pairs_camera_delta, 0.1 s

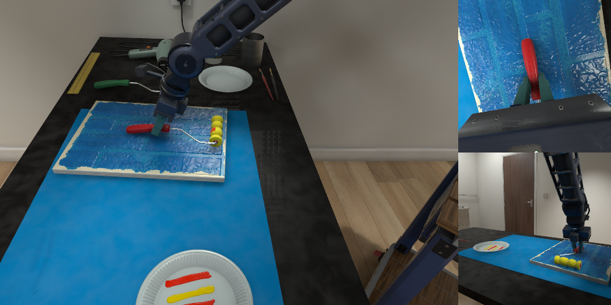R -190 -65 821, -44 67 60, 2 -66 75, 17. Camera 541, 6 -75 -66

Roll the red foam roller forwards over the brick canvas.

position x=+0 y=+0 z=+0 rotation rx=+0.0 ry=-0.3 rz=+0.3 grip=+25
